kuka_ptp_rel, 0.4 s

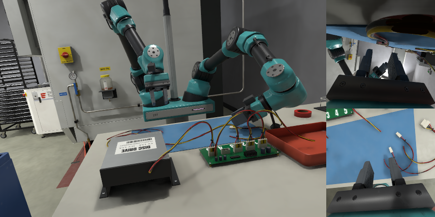R joints -9 28 125 -98 21 96, 632 -160 981, 51 1 -86, 2 -100 0, 36. L joints -1 64 56 32 91 58, 702 109 892, -43 -74 -51, 86 -50 0, 36. Camera 1351 -213 1142, -96 8 -26, 11 99 -11

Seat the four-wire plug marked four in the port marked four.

L: PTP_REL {A1 0.07, A2 0.23, A3 -0.14, A4 0.03, A5 0.21, A6 -0.06}
